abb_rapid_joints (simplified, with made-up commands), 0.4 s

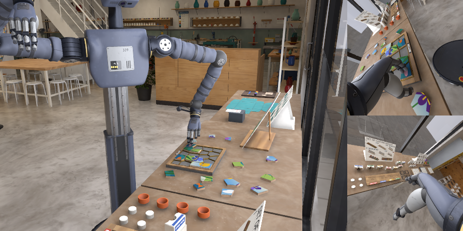R joints 109 69 -67 108 -94 98 -142, 479 -340 639, 0 0 -100, 100 0 0, 96, tips 15 -12 123, 21 106 124, 4 106 125, -13 107 122, -28 104 102. L joints 13 80 -123 100 -92 -51 144, 51 397 41, 0 0 -100, -86 52 0, 51, tips 15 -14 124, 24 -80 125, 6 -80 125, -10 -40 66, -22 -39 60. Torso joints 912. Camera 1532 -256 696, -90 33 -29, 35 94 -1
T_ROB_R: MoveAbsJ [109.5,68.8,-67.0,107.9,-93.9,98.2,-142.5], v10, fine, tool0;
T_ROB_R: g_MoveTo 96.0;
T_ROB_R: Set_thumb [15.0,-12.0,123.1];
T_ROB_R: Set_index [21.1,105.6,124.2];
T_ROB_R: Set_middle [4.0,106.3,125.3];
T_ROB_R: Set_ring [-12.5,106.7,121.6];
T_ROB_R: Set_little [-28.1,104.4,102.2];
T_ROB_L: MoveAbsJ [13.0,79.5,-122.9,100.4,-92.1,-51.3,143.7], v10, fine, tool0;
T_ROB_L: g_MoveTo 51.2;
T_ROB_L: Set_thumb [14.9,-13.8,124.2];
T_ROB_L: Set_index [23.8,-80.1,125.3];
T_ROB_L: Set_middle [6.0,-79.9,125.1];
T_ROB_L: Set_ring [-9.8,-40.4,65.8];
T_ROB_L: Set_little [-21.6,-38.6,59.5];
Set_torso [912.2];

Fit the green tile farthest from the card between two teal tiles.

T_ROB_R: MoveAbsJ [109.5,68.8,-67.0,107.8,-93.9,98.2,-142.5], v10, fine, tool0;
T_ROB_L: MoveAbsJ [15.9,91.9,-120.6,113.0,-97.9,-43.0,140.5], v200, fine, tool0;
T_ROB_L: g_MoveTo 63.7;
T_ROB_L: Set_thumb [14.9,-7.6,124.2];
T_ROB_L: Set_index [23.8,-86.0,125.4];
T_ROB_L: Set_middle [6.0,-86.9,125.1];
T_ROB_L: Set_ring [-9.8,-40.4,65.6];
T_ROB_L: Set_little [-21.2,-38.6,59.1];
